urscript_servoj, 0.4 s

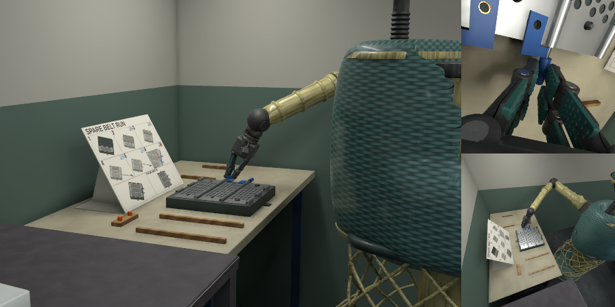R joints 107 51 56 114 -111 -48 142, 765 -206 903, 43 16 -89, 84 31 45, 12. Torso joints 660. Base. Camera -523 1285 1348, 64 -74 -18, -76 -66 0
servoj([1.8711, 0.8896, 0.9856, 1.9955, -1.9366, -0.8458, 2.4813])
rq_move(228)
set_torso([0.660])
set_base([0.000, 0.000, 0.0000])

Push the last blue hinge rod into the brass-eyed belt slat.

servoj([1.8716, 0.8883, 0.9861, 1.9950, -1.9353, -0.8459, 2.4818])
rq_move(187)
